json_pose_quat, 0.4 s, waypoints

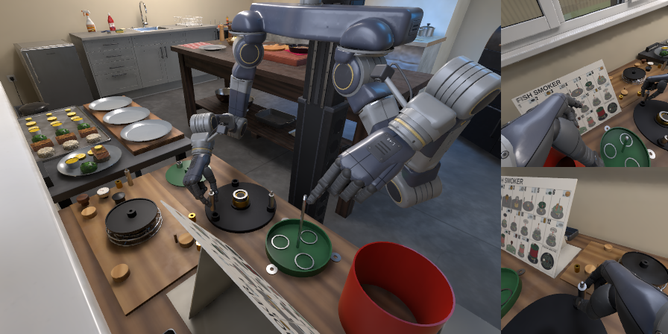R 441 27 78, -9 53 -84, 99 17 0, 3, tips 15 33 124, 16 59 125, 6 45 63, -10 43 56, -22 42 50. L 372 352 282, -5 -37 -93, -99 13 0, 72, tips 15 12 123, 15 -106 124, 6 -44 75, -10 -40 66, -21 -39 60. Base. Camera 741 526 582, -56 -61 -56, -74 67 0
{"right": {"position": [0.441, 0.027, 0.078], "rotation": [0.215, -0.617, -0.735, -0.182], "gripper": 0.003, "thumb": [0.015, 0.033, 0.124], "index": [0.016, 0.059, 0.125], "middle": [0.006, 0.045, 0.063], "ring": [-0.010, 0.043, 0.056], "little": [-0.022, 0.042, 0.050]}, "left": {"position": [0.372, 0.352, 0.282], "rotation": [0.144, 0.649, -0.736, 0.126], "gripper": 0.072, "thumb": [0.015, 0.012, 0.123], "index": [0.015, -0.106, 0.124], "middle": [0.006, -0.044, 0.075], "ring": [-0.010, -0.040, 0.066], "little": [-0.021, -0.039, 0.060]}, "base": [0.000, 0.000, 0.000]}

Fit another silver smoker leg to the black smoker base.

{"right": {"position": [0.440, 0.033, 0.070], "rotation": [0.217, -0.619, -0.734, -0.177], "gripper": 0.000, "thumb": [0.016, 0.047, 0.120], "index": [0.018, 0.045, 0.121], "little": [-0.021, 0.042, 0.051]}, "left": {"middle": [0.006, -0.043, 0.075], "little": [-0.022, -0.039, 0.060]}}
